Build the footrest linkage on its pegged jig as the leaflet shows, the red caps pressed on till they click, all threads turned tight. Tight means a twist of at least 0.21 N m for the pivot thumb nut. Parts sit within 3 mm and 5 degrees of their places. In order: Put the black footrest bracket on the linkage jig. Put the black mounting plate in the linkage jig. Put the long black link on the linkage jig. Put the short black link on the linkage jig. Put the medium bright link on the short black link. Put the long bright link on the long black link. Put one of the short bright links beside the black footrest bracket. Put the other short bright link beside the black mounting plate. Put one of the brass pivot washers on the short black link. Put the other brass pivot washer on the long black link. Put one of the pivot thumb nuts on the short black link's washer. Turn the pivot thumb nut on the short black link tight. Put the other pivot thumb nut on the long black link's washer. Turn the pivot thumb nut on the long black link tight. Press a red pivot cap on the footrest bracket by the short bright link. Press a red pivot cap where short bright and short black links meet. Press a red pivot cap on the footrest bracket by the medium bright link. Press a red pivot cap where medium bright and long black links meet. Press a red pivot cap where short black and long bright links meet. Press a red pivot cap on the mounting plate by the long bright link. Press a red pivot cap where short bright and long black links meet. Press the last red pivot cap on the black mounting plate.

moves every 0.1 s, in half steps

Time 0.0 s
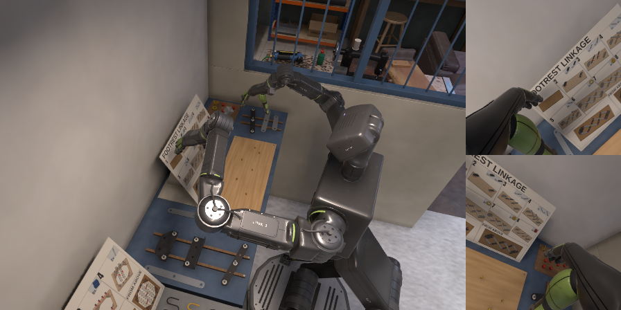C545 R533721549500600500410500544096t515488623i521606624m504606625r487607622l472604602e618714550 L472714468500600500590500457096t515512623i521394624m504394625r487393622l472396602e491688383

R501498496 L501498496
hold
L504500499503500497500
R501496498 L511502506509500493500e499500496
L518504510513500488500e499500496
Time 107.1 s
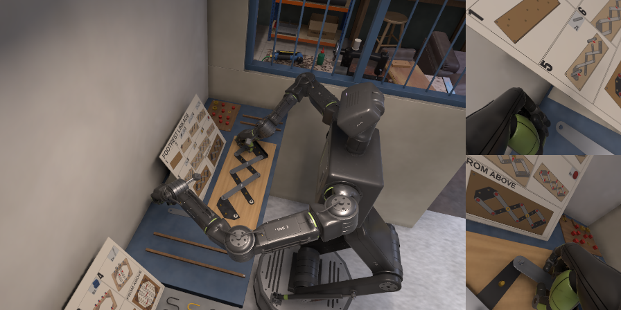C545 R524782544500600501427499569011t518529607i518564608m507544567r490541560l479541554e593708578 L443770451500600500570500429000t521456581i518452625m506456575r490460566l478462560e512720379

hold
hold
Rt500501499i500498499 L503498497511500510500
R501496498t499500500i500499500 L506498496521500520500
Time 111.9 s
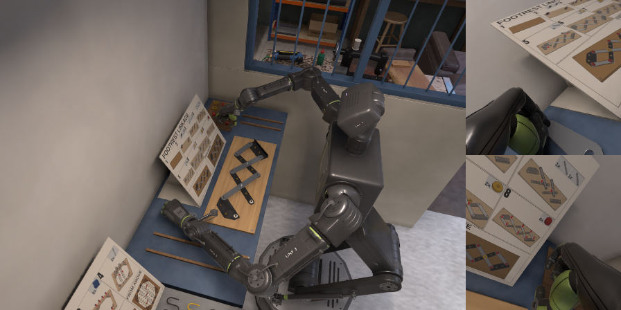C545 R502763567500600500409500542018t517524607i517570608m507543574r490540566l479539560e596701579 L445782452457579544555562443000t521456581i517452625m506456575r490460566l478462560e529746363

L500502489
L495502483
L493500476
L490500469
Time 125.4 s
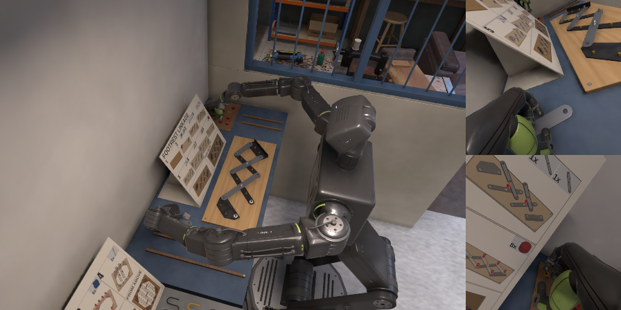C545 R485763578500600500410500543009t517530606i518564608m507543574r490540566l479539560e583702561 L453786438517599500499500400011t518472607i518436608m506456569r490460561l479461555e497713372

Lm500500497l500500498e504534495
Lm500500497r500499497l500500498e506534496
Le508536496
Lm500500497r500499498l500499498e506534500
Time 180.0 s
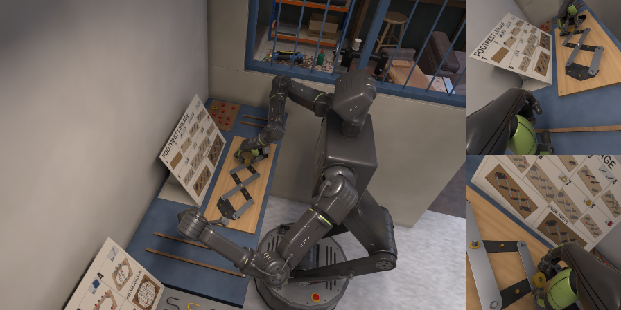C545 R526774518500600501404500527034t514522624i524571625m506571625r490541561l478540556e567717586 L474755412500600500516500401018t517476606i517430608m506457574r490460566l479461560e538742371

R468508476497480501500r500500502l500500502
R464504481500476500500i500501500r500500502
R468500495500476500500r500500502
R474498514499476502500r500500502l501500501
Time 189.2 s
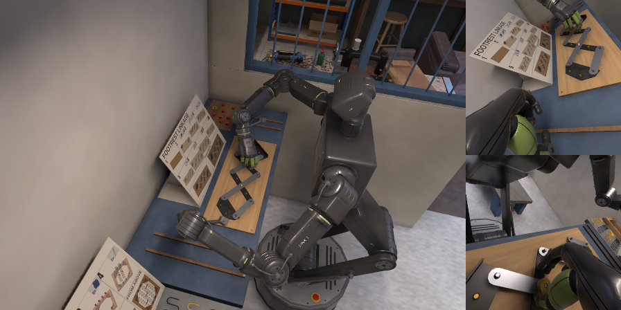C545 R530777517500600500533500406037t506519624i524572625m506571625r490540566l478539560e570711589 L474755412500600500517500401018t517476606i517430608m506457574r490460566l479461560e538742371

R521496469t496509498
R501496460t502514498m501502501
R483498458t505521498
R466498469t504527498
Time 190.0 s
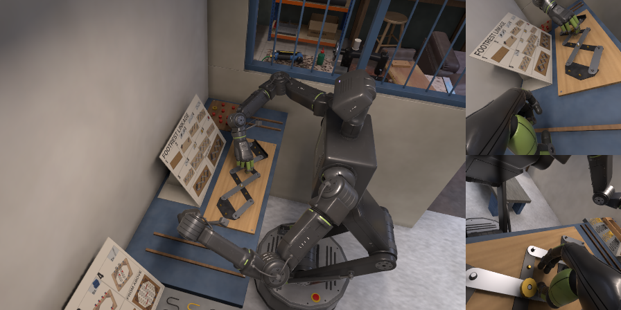C545 R524777512500600500534500406018t511539621i524572625m507571625r490540566l478539560e564712584 L474755411500600500517500401018t517476606i517430608m506457574r490460566l479461560e538742370

R516498550t503485504e528494523
R518500534t504481504
R512502515t508484503
Rt504494501
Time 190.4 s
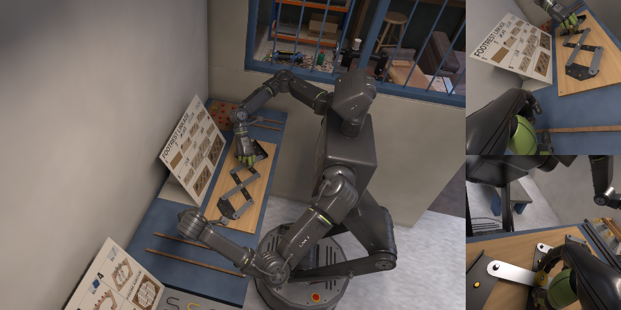C545 R526777519500600500533500406035t515522624i524572625m507571625r490540566l478539560e569711588 L475755412500600500516500401018t517476606i517430608m506457574r490460566l479461560e538742370

Rt501499500
Rt499502500
R502498501
R514498496t499502500
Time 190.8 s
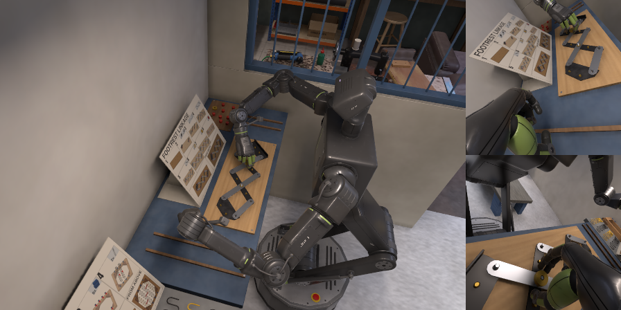C545 R526777519500600500533500406035t515521625i524572625m507571625r490540566l478539560e569711588 L474755412500600500516500401018t517476606i517430608m506457574r490460566l479461560e538742371

R534496487
R542494477
R531496471
R510498465
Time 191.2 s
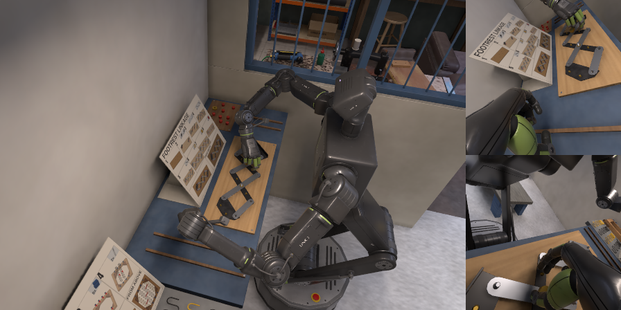C545 R533776514500600500533500406036t516520625i524572625m507571625r490540566l478539560e570711589 L475755412500600500516500401018t517476606i517430608m506457574r490460566l479461560e538742371

R485498465t499503499
R467498474e465498473
R455498489t493503499e469500474
R454500509t490498500e482498485
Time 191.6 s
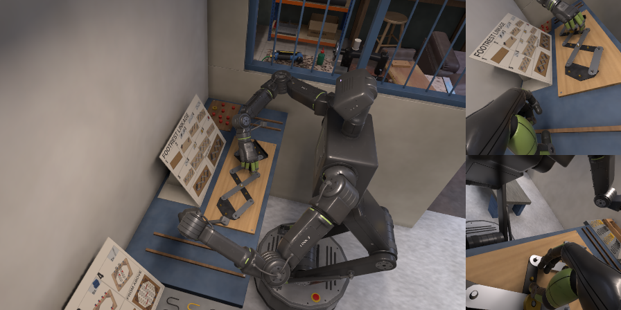C545 R528776508500600500533500406026t521530623i524572625m507571625r490540566l478539560e564711584 L475755412500600500516500401018t517476606i517430608m506457574r490460566l479461560e538742371

R469502529t490492501e497504497
R493502538t494490501e513502511
R518498540t498493501
R535498527t502497501
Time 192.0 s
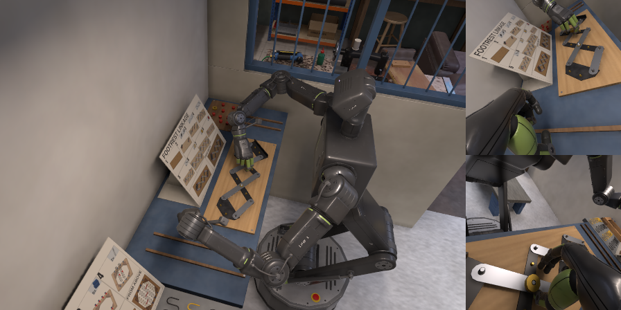C545 R525776515500600500533500406035t510521624i524572625m507571625r490540566l478539560e566711586 L474755412500600500516500401018t517476606i517430608m506457574r490460566l479461560e538742371

R545498510t504500501
R541498491t505502500
R528498476t504505500
R507498468t502504499
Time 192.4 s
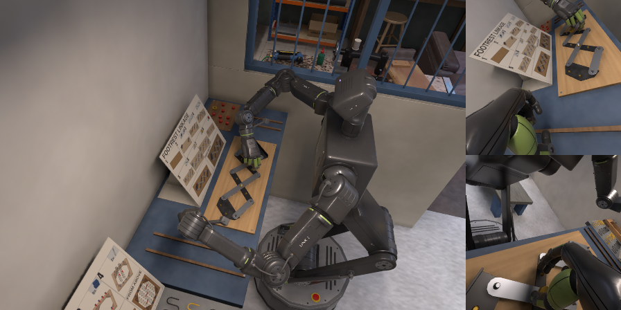C545 R533776514500600500533500406037t516519625i524572625m507571625r490540566l478539560e570711589 L475755412500600500516500401018t517476606i517430608m506457574r490460566l479461560e538742370

R485500465t500504499
R469498474t499503499e465498473
R455498489t494503500
R454500509t491499501
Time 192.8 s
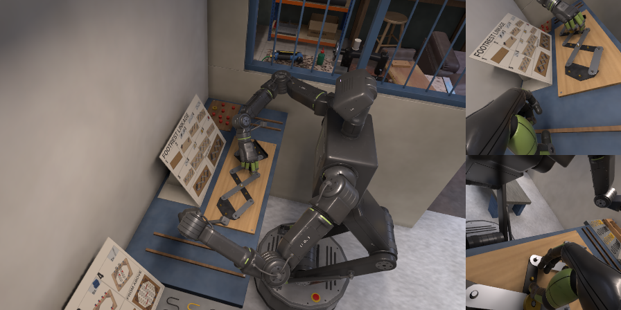C545 R528776508500600500533500406026t522530623i524572625m507571625r490540566l478539560e564711584 L475755412500600500516500401018t517476606i517430608m506457574r490460566l479461560e538742371

R469502529t490493501
R492502540t493489502
R517500542t497489501
R537498528t499493501
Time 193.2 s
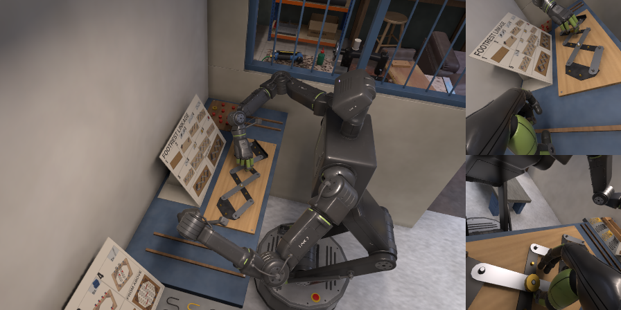C545 R525777515500600500533500406035t510522624i524572625m507571625r490540566l478539560e566711586 L474755412500600500516500401018t517476606i517430608m506457574r490460566l479461560e538742371

R545498510t501496500
R539498491t503500500e510490508
R525498477t503502500e498494499
R507498467t503506500e483502488
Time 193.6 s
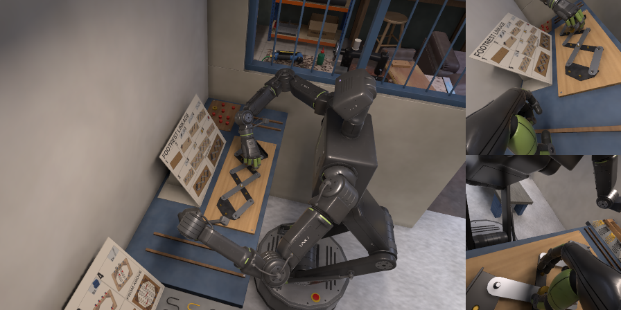C545 R533777514500600500533500406041t514515625i524572625m507571625r490540566l478539560e570710589 L475755412500600500516500401018t517476606i517430608m506457574r490460566l479461560e538742371

R485498463t502507500e470506477
R468498472t499509499e465500473
R455498489t493509499
R453500507t487506499
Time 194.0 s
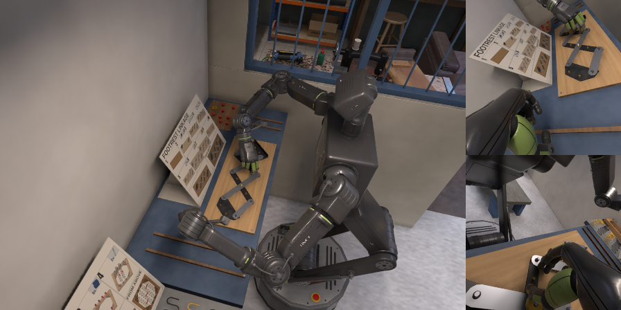C545 R529776509501600500533500406028t526528623i524572625m507571625r490540566l478539560e564711584 L475755412500600500516500401018t517476606i517430608m506457574r490460566l479461560e538742371

R462500525t485497501
R485504542t489490501
R511502553t494489502
R521498543t499493501
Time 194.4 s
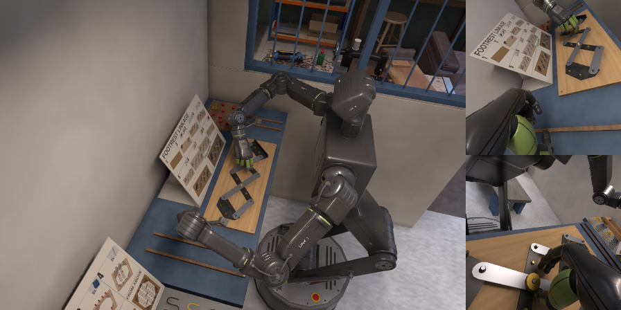C545 R525777516500600500533500406032t510524624i524572625m507571625r490540566l478539560e567711586 L474755412500600500516500401018t517476606i517430608m506457574r490460566l479461560e538742371

R514496520t503497501
Rt505500500
Rt504501500
hold
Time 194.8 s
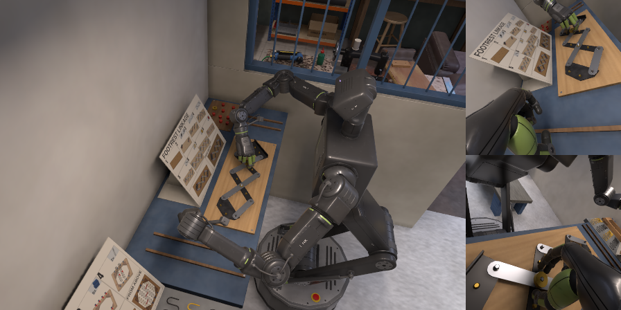C545 R526777518500600500533500406035t514522624i524572625m507571625r490540566l478539560e569711588 L474755412500600500517500401018t517476606i517430608m506457574r490460566l479461560e538742371

hold
Rt501506500i500496500m500495500
R502496501
Ri500496500m500494500
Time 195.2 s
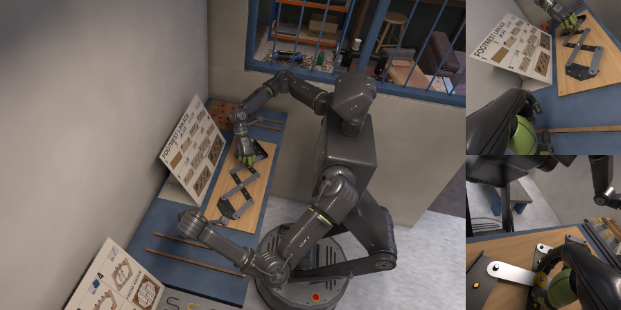C545 R526776518500600500533500406027t515526625i524569625m507568626r490540566l478539560e569711588 L474755412500600500516500401018t517476606i517430608m506457574r490460566l479461560e538742371

Rt500505500i500495500m500494500
Rt500500499m500494500
Ri500495500m499500499
R501498503t500502499i500499500m499498499
R501498503t501519495i499494498m499491496r500501499l501501498
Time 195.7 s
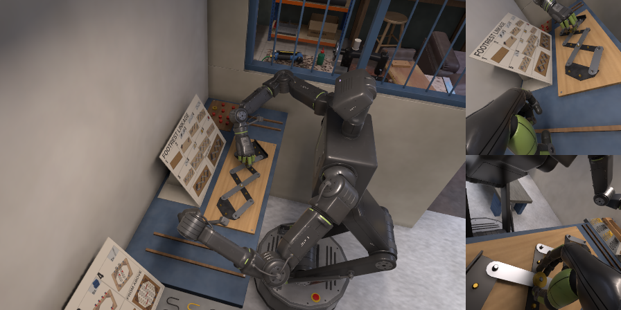C545 R526776518500600500533500406023t515527624i524564626m506565626r490540566l478539560e569711588 L474755412500600500516500401018t517476606i517430608m506457574r490460566l479461560e538742370

Rt503530490i498488496m499485494r500500497l501500497
Rt503530489i498486495m500484493l501500497
R502498501500504500500r500500497l501500497
R503498499500528500500r500500497
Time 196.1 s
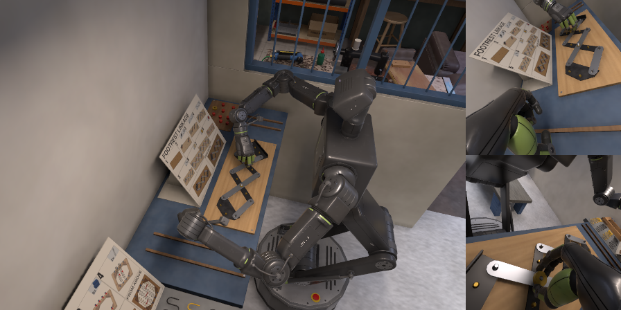C545 R526776518500600500532500405018t516530624i524564625m507563625r490540563l479539557e569711588 L474755412500600500516500401018t517476606i517430608m506457574r490460566l479461560e538742371

R504498501500556500500r500500497l500500498e536486525
R504498501500568500500r500500497l500500498
R504498501500570500500t504530488i497486495m498484493l500500498
R502498501500570500500t505534485i496484494m498482492r500501497l500501498
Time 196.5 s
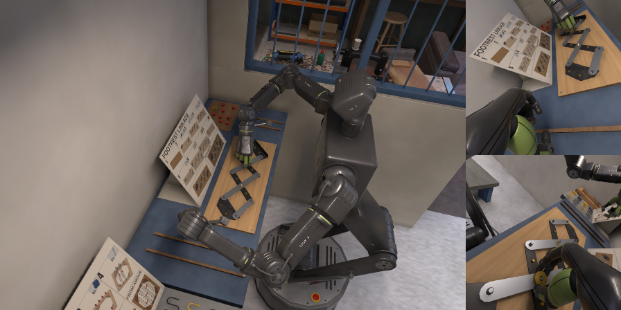C545 R526776518500600500487500401018t514530624i525563625m507563625r490540559l479539554e577708593 L475755412500600500516500401018t517476606i517430608m506457574r490460566l479461560e538742370

R502498501500570500500t506537482i496482493m499481491l500501498
R502498501500568500500
R503498499500566500500t505535484i497482493m500482492r500501499l500501499e520502509 Le500500500
R504498499500568500500t505538481i497480492m498480490l500501499
